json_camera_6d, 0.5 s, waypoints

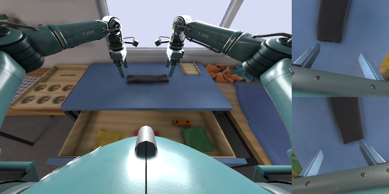R 129 -154 550, -7 66 75, 0 -75 66, 85. L -121 -150 549, 8 66 75, -1 75 -66, 91. Base. Head 0 49. Camera 1212, 0 -66 -75
{"right": {"position": [0.129, -0.154, 0.550], "rotation": [-0.997, -0.046, -0.054, -0.001, -0.753, 0.658], "gripper": 0.085}, "left": {"position": [-0.121, -0.150, 0.549], "rotation": [0.997, -0.046, -0.064, -0.008, 0.749, -0.663], "gripper": 0.091}, "base": [0.000, 0.000, 0.000], "head": [0.002, 0.851]}

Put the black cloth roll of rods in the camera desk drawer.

{"right": {"position": [0.123, -0.146, 0.616], "rotation": [-0.996, -0.058, -0.067, 0.000, -0.758, 0.652], "gripper": 0.092}, "left": {"position": [-0.105, -0.143, 0.613], "rotation": [0.997, -0.041, -0.058, -0.008, 0.752, -0.659], "gripper": 0.098}, "base": [0.000, 0.000, 0.000], "head": [0.002, 0.851]}
